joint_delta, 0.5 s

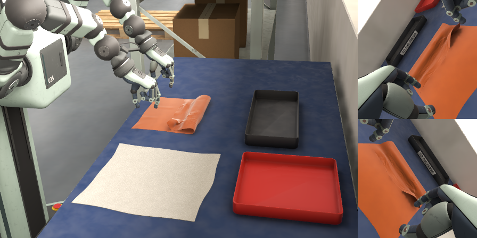R joints 141 24 58 126 57 4 1, 456 -86 65, 0 0 -100, 99 12 0, 26, tips 13 13 104, 13 66 106, 5 36 62, -8 33 56. L joints 161 3 28 126 18 -1 6, 460 82 67, 0 0 -100, -99 17 0, 25, tips 13 -13 104, 13 -65 106, 5 -36 63, -9 -34 55. Torso joints 571. Base. Camera 858 -1255 606, -23 87 -43, 97 23 -4

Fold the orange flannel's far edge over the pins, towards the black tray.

R535498539603531501604499t500499500i500500500m500500499r500500500 L535551573593575522542501t500501500i500500500m500500500r500500500 B500500500
